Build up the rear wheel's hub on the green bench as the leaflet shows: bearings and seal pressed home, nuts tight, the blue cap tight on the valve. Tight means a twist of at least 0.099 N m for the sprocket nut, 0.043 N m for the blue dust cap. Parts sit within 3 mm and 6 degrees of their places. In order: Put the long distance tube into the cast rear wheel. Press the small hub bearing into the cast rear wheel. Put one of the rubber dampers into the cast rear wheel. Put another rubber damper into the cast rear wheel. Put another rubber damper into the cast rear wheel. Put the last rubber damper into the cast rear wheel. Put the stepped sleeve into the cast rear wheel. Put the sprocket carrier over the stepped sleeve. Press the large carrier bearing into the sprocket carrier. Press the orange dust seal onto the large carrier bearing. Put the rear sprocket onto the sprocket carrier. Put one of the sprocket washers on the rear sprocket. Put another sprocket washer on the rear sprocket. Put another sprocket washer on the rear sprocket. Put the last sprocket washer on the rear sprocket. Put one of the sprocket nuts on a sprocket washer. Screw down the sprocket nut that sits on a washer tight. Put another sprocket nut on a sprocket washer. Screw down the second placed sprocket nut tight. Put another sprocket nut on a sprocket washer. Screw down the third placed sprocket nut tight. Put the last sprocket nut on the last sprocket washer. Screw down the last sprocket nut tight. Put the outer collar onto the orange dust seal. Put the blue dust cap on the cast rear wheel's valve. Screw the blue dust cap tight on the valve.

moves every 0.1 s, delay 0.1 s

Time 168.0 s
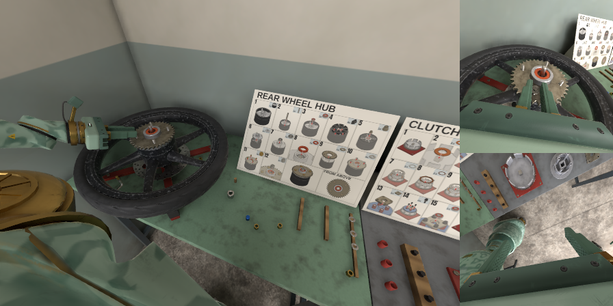C544 R629555211500600500582500443110e586490154 L422593368574540555560500420017e373529280 E535545

L501501501
hold
L499501501
L498500500
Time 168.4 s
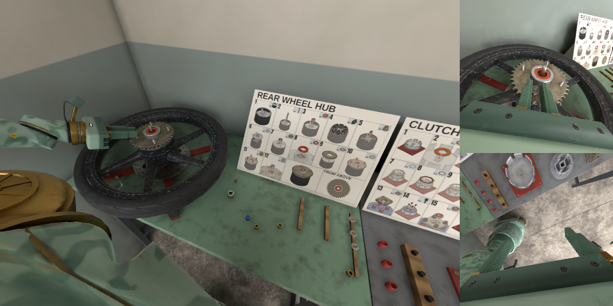C544 R629555211500600500582500443110e586490154 L423593369574541554559500420017e373528280 E535545

hold
L499500499
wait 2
L500501499
hold
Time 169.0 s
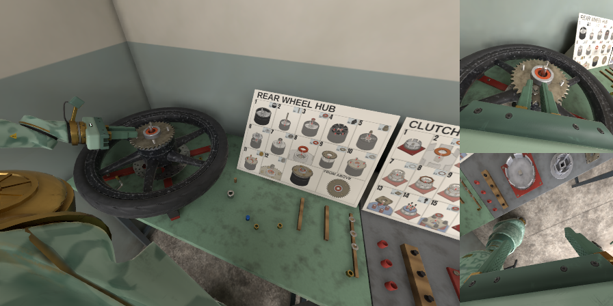C544 R629555211500600500582500443110e585490154 L423593369574541554559500420017e373529280 E535545

L499501499
hold
hold
hold
L499503499
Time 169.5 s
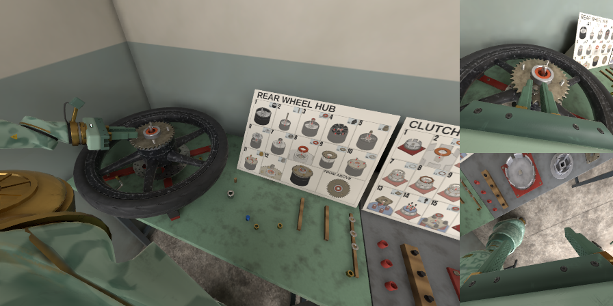C544 R629555211500600500582500443110e585490154 L423594369574541554559500420017e373529280 E535545

L500506499
hold
L499501499500500500510
L499500499500500500507
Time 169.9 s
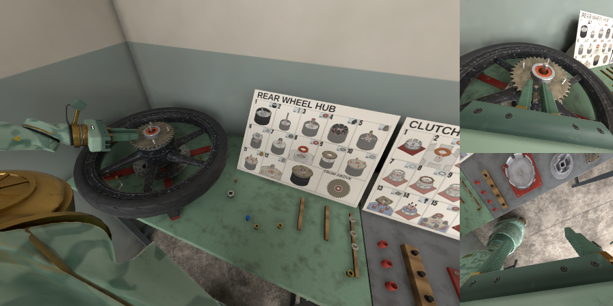C544 R629555211500600500582500443110e586490154 L423595369574541554559500420017e373530281 E535545

hold
hold
L501498500
L501493500
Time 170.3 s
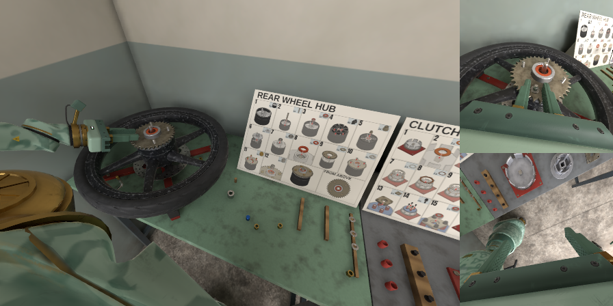C544 R629555211500600500582500443110e586490154 L422595368573541554559500420024e373530281 E535545

L501486499499500501506
L508480496494498508500
L517478492487495516500
L529484486483493520500
